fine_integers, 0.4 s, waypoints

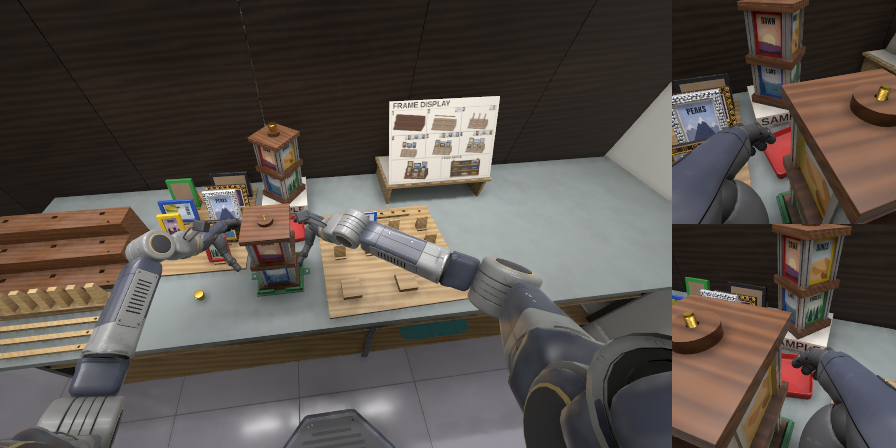R 587 45 179, -2 57 -82, 100 2 -1, 96, tips 15 -28 114, 21 121 115, 4 122 115, -13 123 112, -29 119 91. L 585 199 177, -1 -58 -82, -100 1 1, 96, tips 14 28 114, 21 -121 114, 4 -122 115, -12 -122 111, -29 -118 91. Base. Head -7 48. Camera 112 -9 777, 66 -8 -75, -12 -99 0
58652,4514,17883,-18503,-18850,-5786,9600,1454,-2761,11377,2088,12078,11458,386,12185,11520,-1259,12252,11161,-2857,11855,9088,58533,19855,17706,18600,-18743,5824,9600,1431,2768,11371,2090,-12078,11401,419,-12185,11534,-1211,-12215,11121,-2856,-11816,9091,0,0,0,-1212,8451

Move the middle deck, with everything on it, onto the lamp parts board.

58821,6438,14998,-18502,-18847,-5774,9600,1487,-2780,11359,2083,12093,11450,389,12202,11514,-1264,12250,11166,-2902,11867,9138,58713,17695,14912,18671,-18653,5833,9600,1547,2820,11293,2083,-12095,11392,420,-12170,11505,-1215,-12197,11129,-2845,-11821,9085,-9,-6,-2,-1212,8451
